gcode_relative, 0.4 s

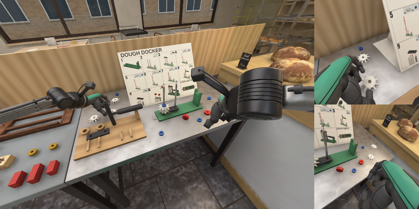R 498 -102 127, 12 23 -97, 87 -50 -1, 18, tips 17 24 107, 17 70 108, 7 44 74, -10 40 66, -22 39 60. L 598 350 37, 17 -42 -89, -93 -37 0, 28, tips 15 -17 108, 16 -77 108, 6 -43 74, -10 -40 65, -21 -39 59. Base. Head 10 24. Camera 213 16 418, 75 16 -64, 17 -98 -5

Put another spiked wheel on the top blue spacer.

T1 G91 G1 X0.0 Y0.0 Z0.0 A0.0 B0.0 C0.0 S17.7
T2 G91 G1 X3.3 Y-1.3 Z-5.2 A0.0 B0.0 C0.0 S29.2
T2 M100 (thumb) 0.9 0.8 -1.0
T2 M100 (index) 0.2 -1.3 -0.2
T2 M100 (middle) 0.0 0.0 1.5
T2 M100 (ring) 0.1 0.3 1.6
T2 M100 (little) -0.6 0.3 1.6
